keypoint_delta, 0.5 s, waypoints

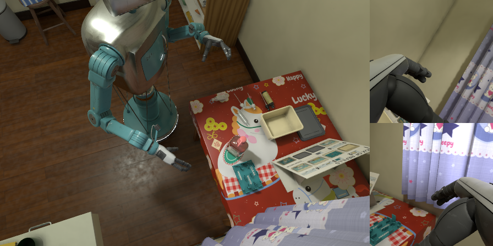R 18 1078 263, 69 72 11, 48 -33 -81, 96, tips 15 -12 123, 21 106 124, 4 106 125. L 173 912 707, -3 10 -99, -95 32 6, 96, tips 15 12 123, 21 -106 124, 4 -106 125. Base. Camera 2061, 3 93 38, 100 -3 0

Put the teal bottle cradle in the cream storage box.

R500500500t500500500i500500500m500500500 L500500500 B538381661
